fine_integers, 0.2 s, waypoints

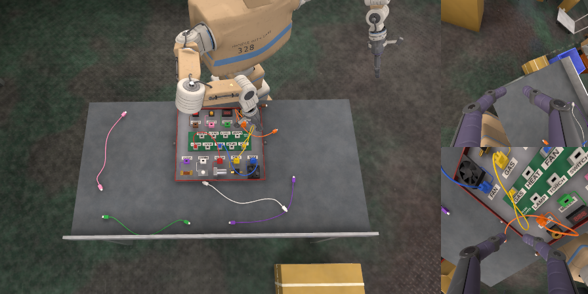R 357 -169 134, 12 16 -98, -98 -14 -14, 27, tips 0 -22 146, 0 22 147. L 464 353 283, 59 -2 -81, 53 -74 41, 27, tips 0 22 146, 0 -22 147. Base. Camera 773 -582 1437, -29 17 -94, 51 86 0
35655,-16907,13375,-22284,19177,212,2734,0,-2225,14628,0,2169,14687,46416,35274,28290,25955,9838,8361,2720,0,2211,14616,0,-2169,14666,0,0,0

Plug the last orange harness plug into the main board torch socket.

35649,-16886,13382,-22274,19168,206,2727,0,-2274,14628,0,2199,14698,46418,35279,28286,25963,9848,8361,2730,0,2219,14638,0,-2201,14677,0,2,648
